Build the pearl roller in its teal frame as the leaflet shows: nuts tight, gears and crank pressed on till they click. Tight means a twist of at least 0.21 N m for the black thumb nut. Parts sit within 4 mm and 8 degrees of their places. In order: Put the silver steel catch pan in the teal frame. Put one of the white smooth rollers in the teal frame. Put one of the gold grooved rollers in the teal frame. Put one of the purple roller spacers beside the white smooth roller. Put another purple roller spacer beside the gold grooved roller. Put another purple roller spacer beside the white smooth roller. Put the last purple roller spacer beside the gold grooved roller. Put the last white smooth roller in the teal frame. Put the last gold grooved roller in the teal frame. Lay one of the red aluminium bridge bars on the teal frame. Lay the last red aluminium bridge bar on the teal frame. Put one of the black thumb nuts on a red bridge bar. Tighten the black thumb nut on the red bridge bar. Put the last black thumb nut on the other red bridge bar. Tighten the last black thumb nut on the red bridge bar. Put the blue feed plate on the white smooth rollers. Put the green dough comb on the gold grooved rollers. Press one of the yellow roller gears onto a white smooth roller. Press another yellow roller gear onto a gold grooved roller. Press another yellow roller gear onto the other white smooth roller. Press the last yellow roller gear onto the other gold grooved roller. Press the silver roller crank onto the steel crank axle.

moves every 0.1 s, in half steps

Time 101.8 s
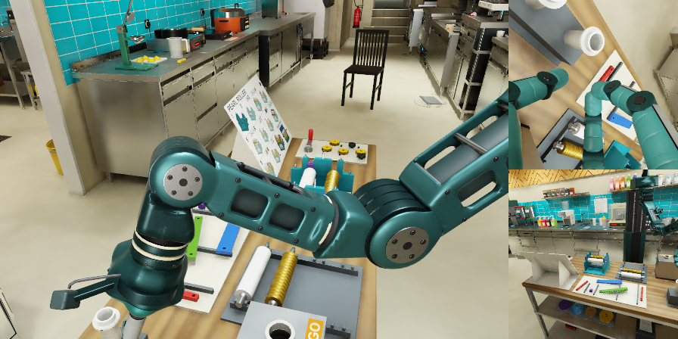C528 R452598341461581543510458590017t500463652i506503653m495503653e537568341

R470452385456554510500
R472452387456554510500
R472450387456556510500
R472452389454554510500
R476454397456550510500
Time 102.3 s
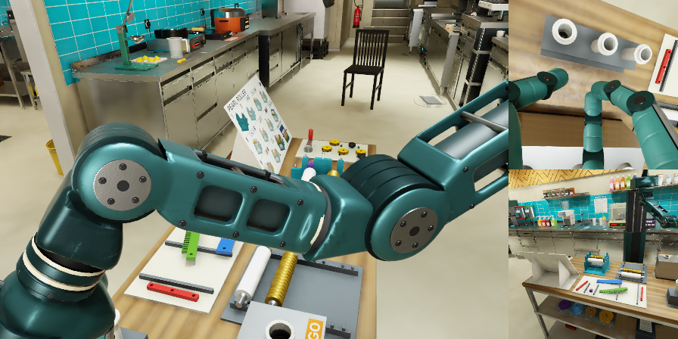C528 R445585310471592525557495582017t500463652i506503653m495503653e530553329

R481460411462544509500
R483466429468536507500
R488474446476528505500
R493486472486516505500
hold
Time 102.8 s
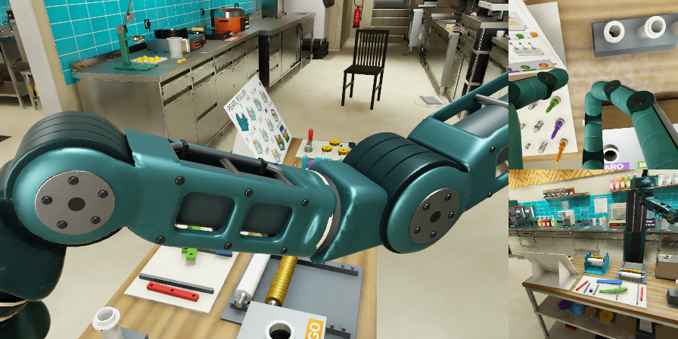C528 R441578292472595510578517561017t500463652i506503653m495503653e529545321

hold
R500500502
hold
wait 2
R500502500
hold
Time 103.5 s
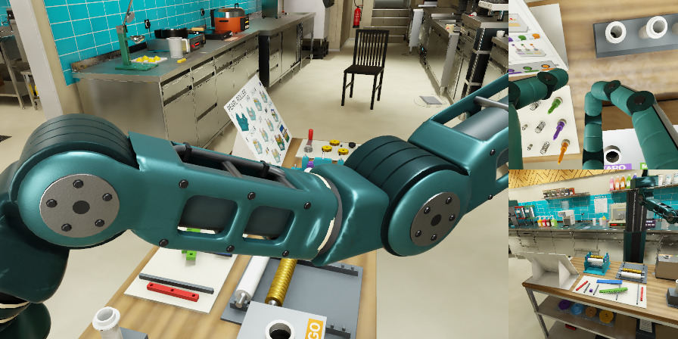C528 R441578292471595510578517561017t500463652i506503653m495503653e530545321

hold
hold
B498500496
B491500485
B482501469
R504496506 B473501453
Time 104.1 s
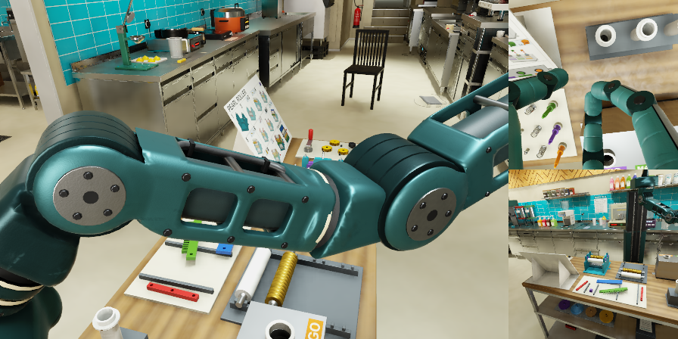C528 R441579300472595511580517557017t500463652i506503653m495503653e532545326

R507492509 B466502441
R507494507 B460502432
B458503427
B458503428
B461502433
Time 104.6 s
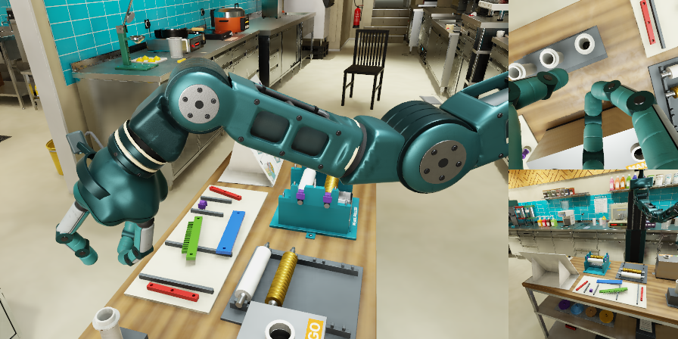C528 R454578348475595518592517536017t500463652i506503653m495503653e548545350

B466502444
B473501455
B482501469
R496504495 B492500486
B503500489
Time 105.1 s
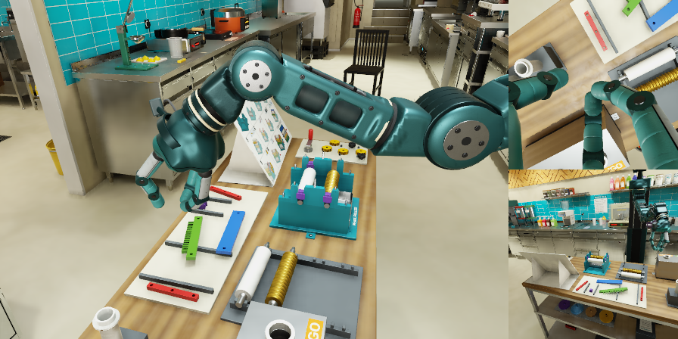C528 R468577372477595521596518523017t500463652i506503653m495503653e560546361

R491504496 B513500480
R493504504 B523500461
B530499446
R498504513 B537498433
B541497427
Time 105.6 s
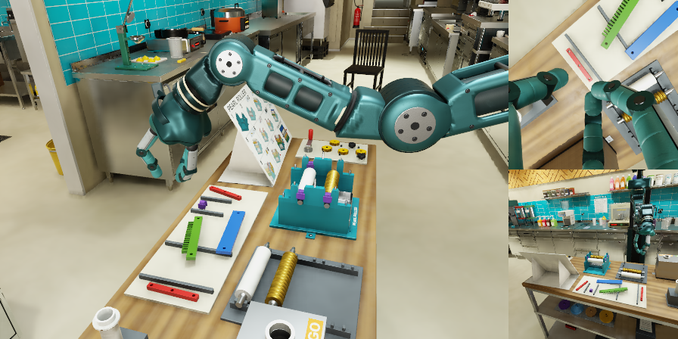C528 R461578403481595524598517509017t500463652i506503653m495503653e551546379

B542497426
B540497429
B537498436
B532498446
B524499460
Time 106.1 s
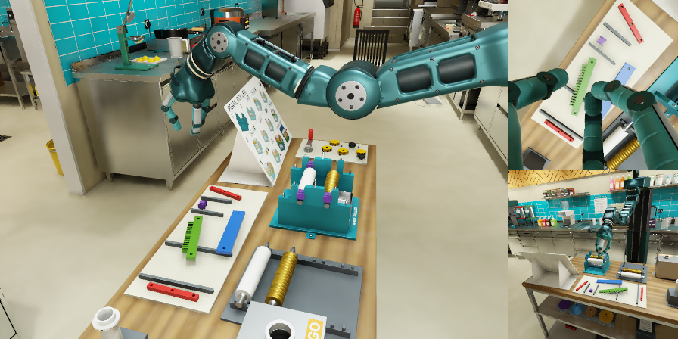C528 R460578458487595528597517485017t500463652i506503653m495503653e542545413

R504496495500500500500 B514499475
R502496491
R502494488
hold
hold
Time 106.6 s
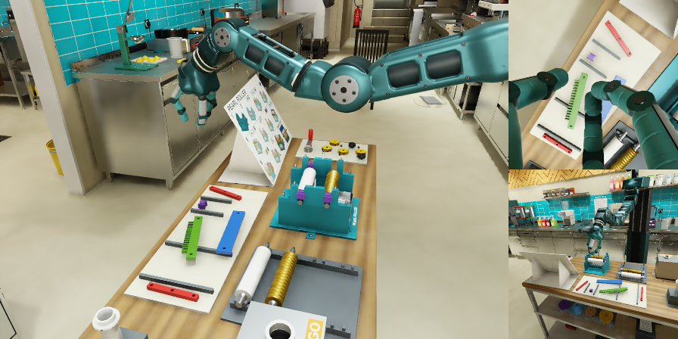C528 R462578466489595528597517481017t500463652i506503653m495503653e542545419

hold
hold
hold
hold
hold
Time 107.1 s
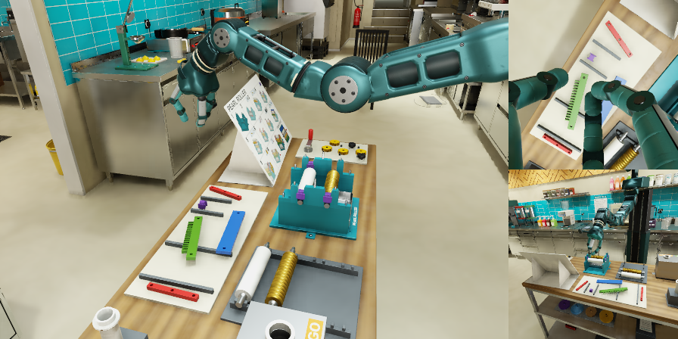C528 R462578467489595528597517481017t500463652i506503653m495503653e542545418

hold
R502500507
R504500514497502500500
R504500514
hold
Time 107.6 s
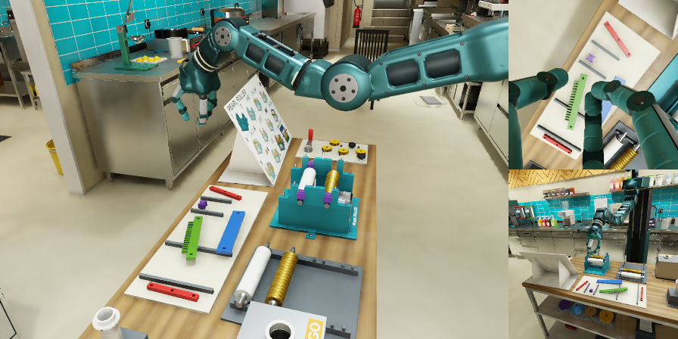C528 R462578468489596527596517480017t500463652i506503653m495503653e542545420

hold
hold
hold
R500500500
R500502500
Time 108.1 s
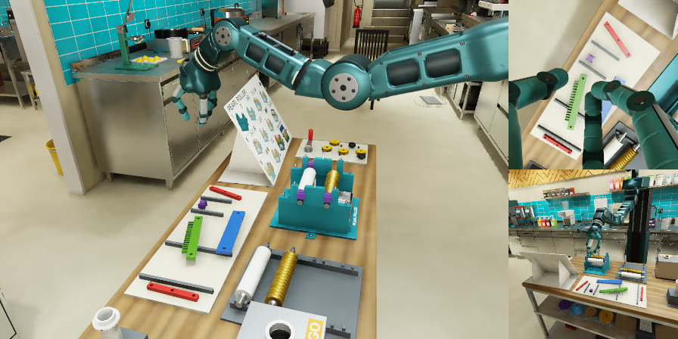C528 R462578469489596527596517480017t500463652i506503653m495503653e542544420

R500508500e500510500
R501520498e500522500
R501532498e500532500
R500540500e500538500
R499550502e500544500
